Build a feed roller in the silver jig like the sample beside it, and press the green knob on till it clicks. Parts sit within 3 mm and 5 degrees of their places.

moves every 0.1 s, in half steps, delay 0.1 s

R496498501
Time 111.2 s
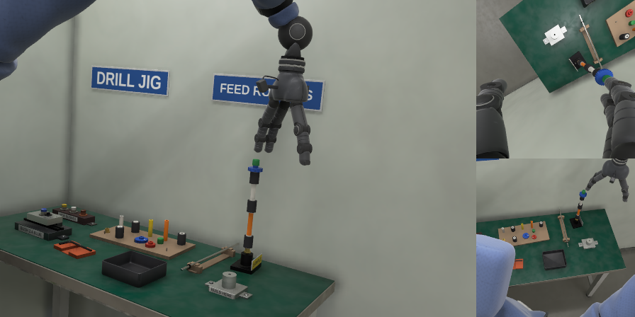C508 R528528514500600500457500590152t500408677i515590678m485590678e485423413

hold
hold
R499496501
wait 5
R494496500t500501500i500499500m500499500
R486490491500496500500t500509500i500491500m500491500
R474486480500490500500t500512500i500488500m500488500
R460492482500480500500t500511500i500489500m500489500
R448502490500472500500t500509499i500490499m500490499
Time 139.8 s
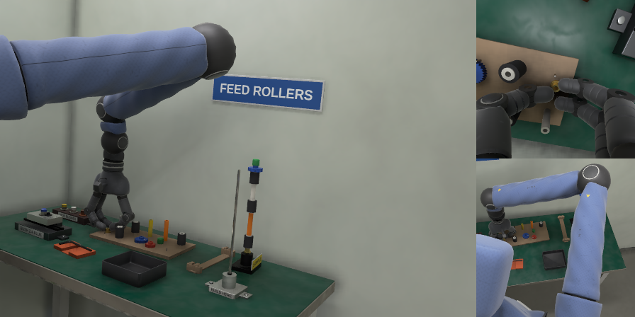C508 R414605580500600500406500533003t500486658i515513660m485509659e480476506

Rt500504498i500495498m500498499
hold
hold
R500478497
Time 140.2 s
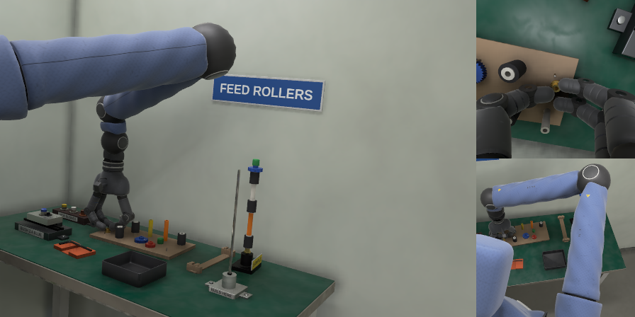C508 R414605580500600500405500533002t500487658i515513660m485508658e480476506

R505456493e504468483
R524442479t500502499i500496498m500501501e515456463
R543438464t500501500m500502501
R558438451
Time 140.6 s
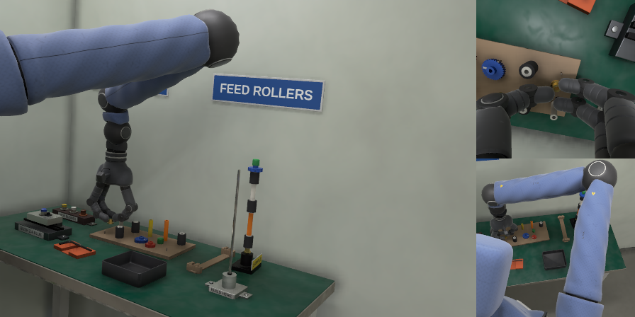C508 R418596577500600500406500533001t500487658i515513661m485508659e481470502

R567442445
R569444443t500502499m500499500
R568446441m500499500e533460411
R567446443t500503498i500496498
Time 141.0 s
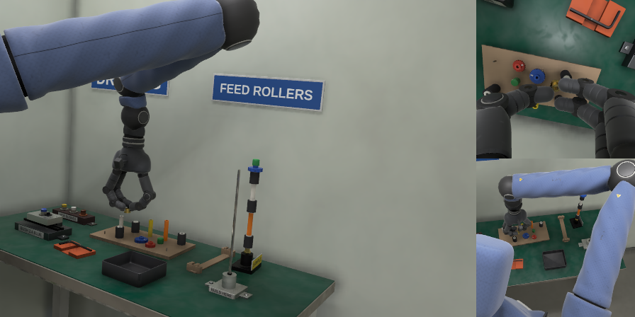C508 R432584565500600501406499533002t500486659i515513661m485509659e490462484

R567446443
R569446445i500495497m500499499
R568446444t500504498e517468409
R568446444i500494497m500498499e512466409
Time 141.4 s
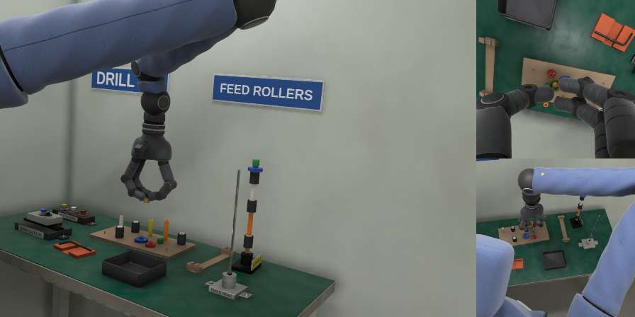C508 R450570550499600501406499533002t500486659i515513661m485508658e497452458

R568446444i500495497m500499500e510470410
R568444444e507474413
R568446444i500494497e504476412
R568446444499500499500e496470415
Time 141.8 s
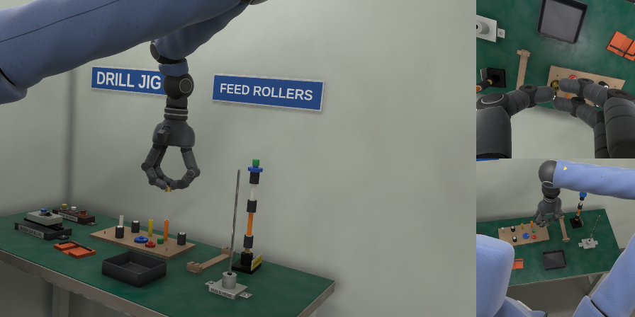C508 R465559537499600501406499533001t500487659i515513661m485507658e499445437

R568446444e477446418
R567446443e474446421
R567444443t500503498i500495497e483466424
R568446444t500502499i500496498m500501501e475462428
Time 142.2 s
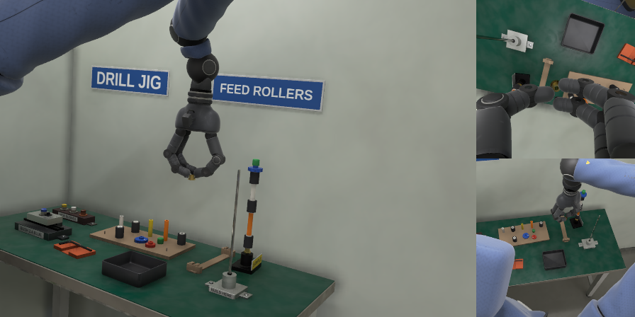C508 R479549526499600501405499533001t500487659i515513661m485507658e495437423

R571446444e464450436
R568444444e469462439
R567448445e480480442
R565460447
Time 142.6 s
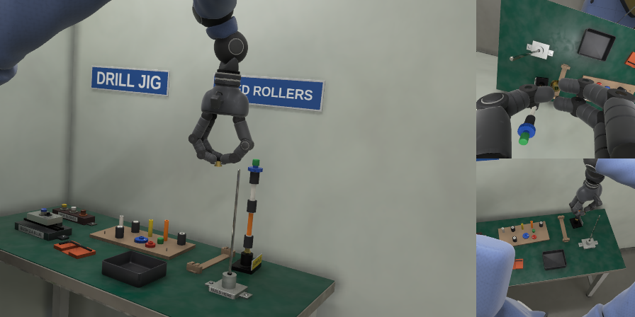C508 R496536512499600501406499533001t500487659i515513661m485508659e488427404

R559472452
R538496468i500495498
R518512484
R504514496
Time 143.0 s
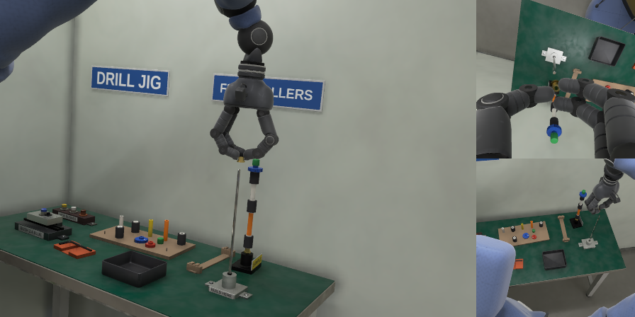C508 R505534504499600501406499533001t500487659i515513661m485508659e487428397

R499506499i500496498m500501500
Rt500502499
R497498500499500499500
hold
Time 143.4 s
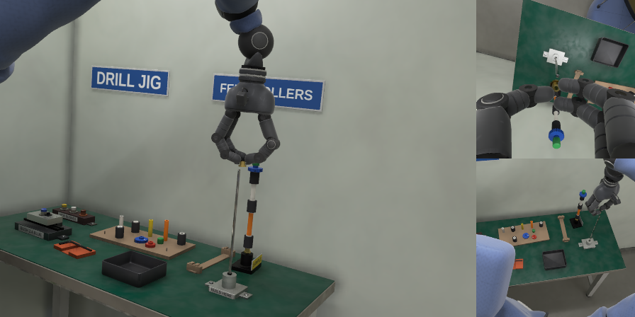C508 R506535503500600500406500533002t500486659i515513661m485508659e488429397

hold
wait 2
R496496501
R494496503
R494496503
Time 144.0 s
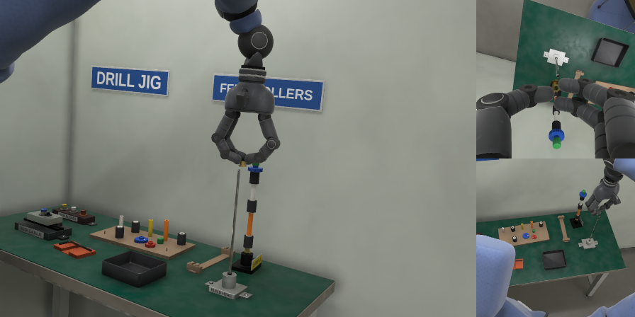C508 R506535504500600500406500533002t500486659i515513661m485508659e488429398

hold
hold
hold
R496498496501500501500
R493500493
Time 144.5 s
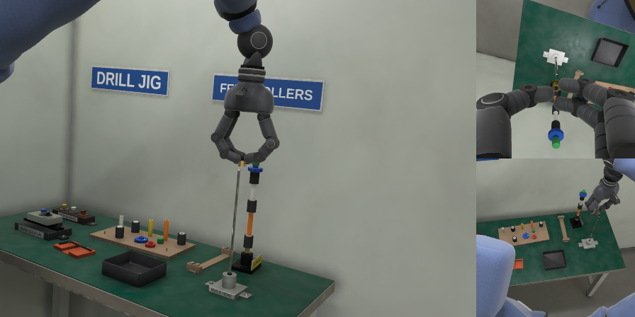C508 R506535503499600500406499533002t500486659i515513661m485508659e488429397

R492500491500500503500
R493500493
R495500491500500503500
R495502491500500503500
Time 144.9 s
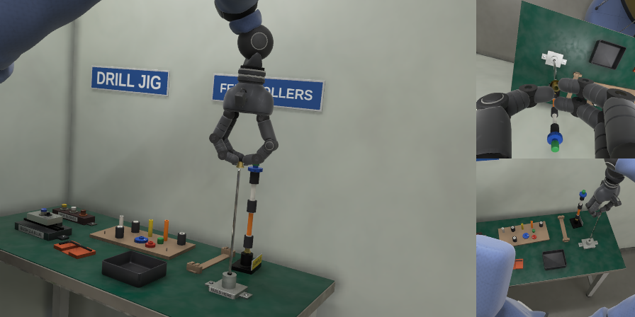C508 R505536501497600500406497533002t500486659i515513661m485508659e488430395

R496504496
R497506503e503502503
R497508506
R497508503
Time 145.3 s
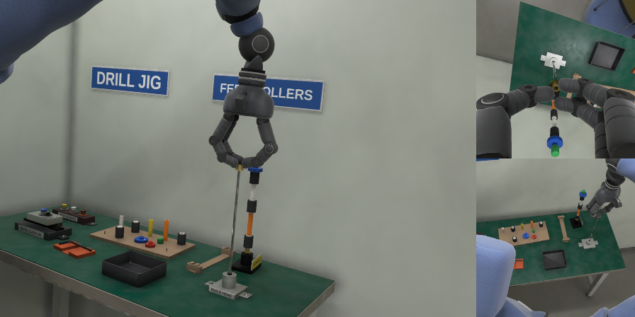C508 R504538501497600500406497533002t500486659i515513661m485508659e489430395

R496508501501500504500
R494504503504500507500
R496500501
hold
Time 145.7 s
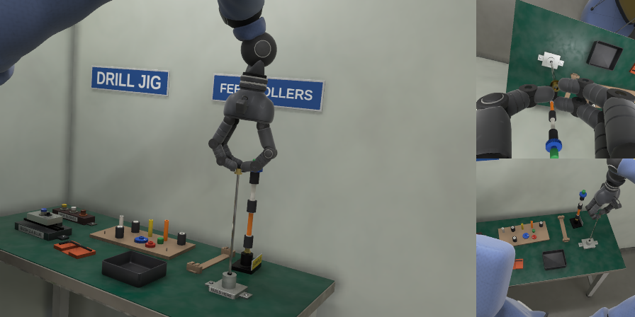C508 R504540501493600502406493533002t500486659i515513661m485508659e490432394

hold
hold
R497522503
R497544500503500500500
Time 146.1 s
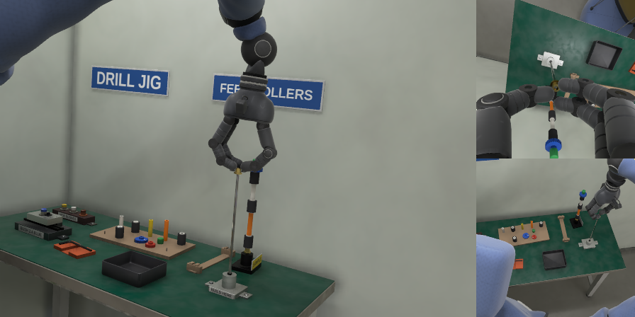C508 R504541501493600502406493533002t500486659i515513661m485508659e491433394

R499544499513500496500
R497528497523502493500
R495518494527502491500m500499500e503548411
R496516496530502492500t500503498i500495497e499554406
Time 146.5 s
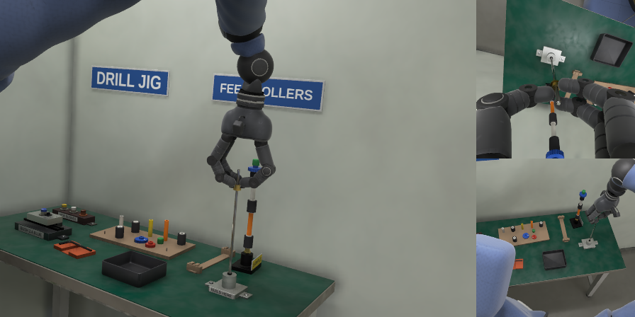C508 R504549501497599513406493533002t500486659i515513661m485508659e493440386

R496516498532502493500e498562402
R497518497532502493500m500499499e495568402
R497518497532502493500t500504498i500494497m500499499e492570408
R497522497529500493500
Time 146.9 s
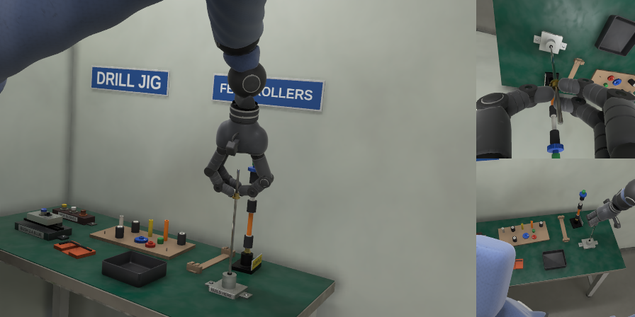C508 R504554501503593537406490532001t500487659i515513661m485507659e492455362

R496532498520500495500m500499500
R497548500
R499566501504500499500e512542492
R499580501t500503498i500495497e514544498
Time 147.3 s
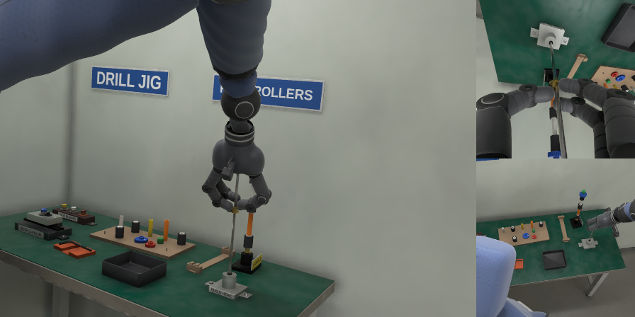C508 R505565501505589545405490531001t500487659i515513661m485507659e493465357

R497586500t500502499m500501501e517548501
R496588498t500503498m500501500e518550502
R497586500i500494497e519550507
R497584500500502500500t500504498m500499500e518548508
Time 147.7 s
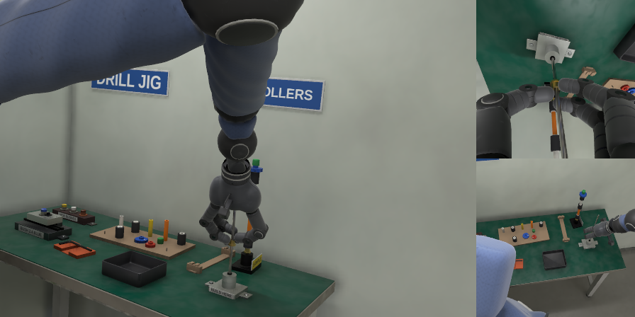C508 R505582501505589545405490530001t500486659i515513661m485507659e496472358

R497568500m500499500
R497546500
R497522500
hold
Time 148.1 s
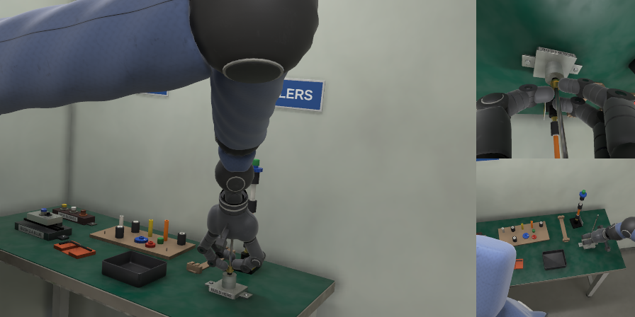C508 R505596500505589545406489531001t500486659i515513661m485506659e500481360

hold
R496496501t500503498i500495497
R496494501t500501499i500498499
R496490501t500499500i500501500m500501500
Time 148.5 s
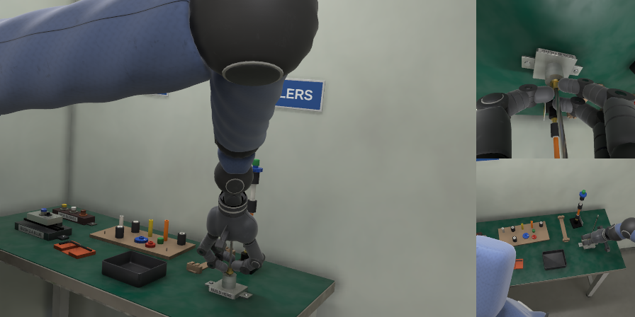C508 R504596500505589545406490531001t500486659i515513661m485506659e500481360

R496484498
R490476480t500498500i500503500m500502500
R482472462t500497500i500504500m500504500
R469474466497500503500t500492500i500508500m500512500e480488466
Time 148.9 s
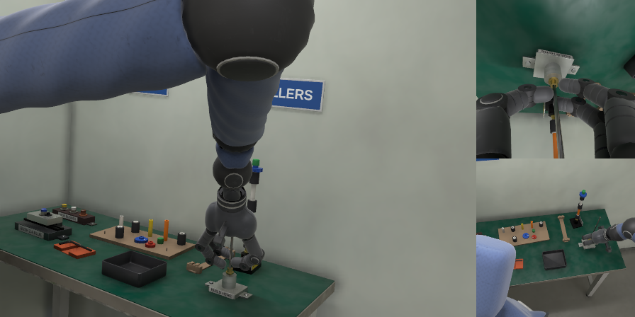C508 R503593498505589546406490531005t500485659i515514661m485509660e498480358

R456480484493500504500t500490500i500509500m500516500
R433488512487500506500m500513501
R412496537482502510500t500496499m500506501e531462591
R405498553480500510500t500499499e538450622
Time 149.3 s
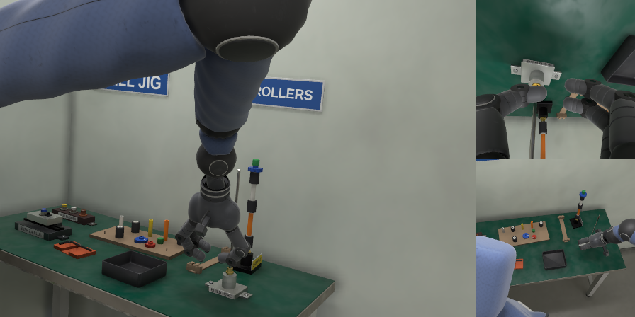C508 R491590496502592540406488532026t500475659i515523661m485523660e498475358

R409498561478496509500e537458636
R413498565480490507500e539496632
R417498567483486505500e536520629
R424496571484482501500
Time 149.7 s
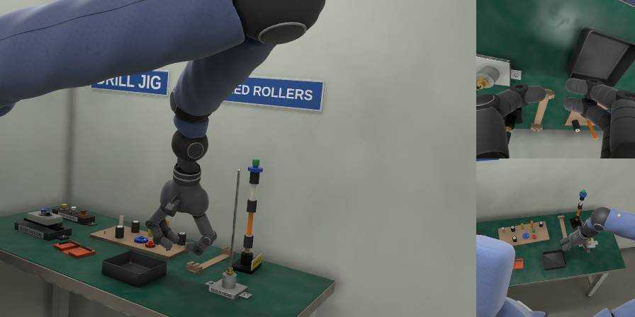C508 R470590511495597524405488529027t500475658i515524661m485523660e508469394

R428494578486480499500
R428494584486478499500e496474657
R428496584485476498500e488472657
R431496584487478498500e480480648
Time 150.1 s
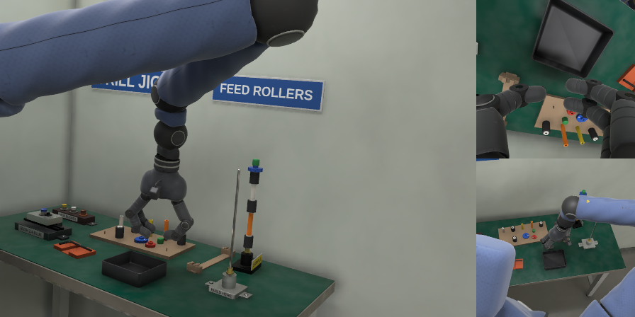C508 R457589526493599513402491516027t500475658i515524661m485523660e508465421

R432496586490480498500e473486640
R432498586492480497500e466488636
R433500587493482495500e459492631
R433500587495486494500e454496625
